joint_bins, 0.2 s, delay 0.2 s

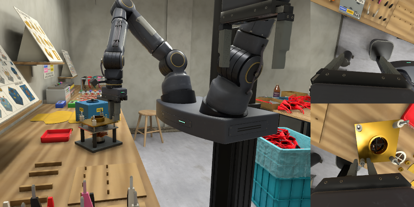R joints 8 37 23 123 -56 41 42, 369 -141 119, 0 0 -100, 31 -95 0, 27. L joints 4 -6 -25 102 -21 75 -24, 299 439 343, 0 0 -100, 0 -100 0, 110. Torso joints 582. Base. Camera 654 744 337, -46 -87 -17, -88 47 2

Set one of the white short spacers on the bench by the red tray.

128 128 128 128 128 128 128 0 128 128 128 128 128 128 128 255 128 128 128 128
